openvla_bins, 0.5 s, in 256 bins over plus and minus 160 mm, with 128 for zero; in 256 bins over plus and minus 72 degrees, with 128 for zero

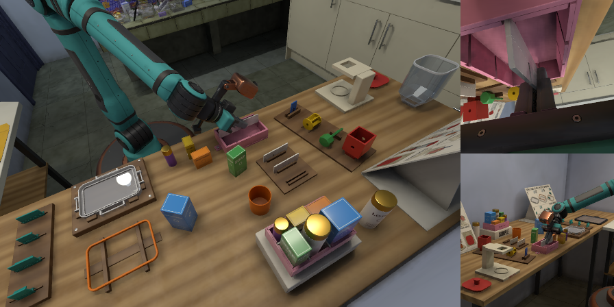R 41 -99 754, 69 18 70, -45 -65 62, 2. Camera 1361, -10 -65 -76

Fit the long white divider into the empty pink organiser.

129 134 136 128 128 128 0
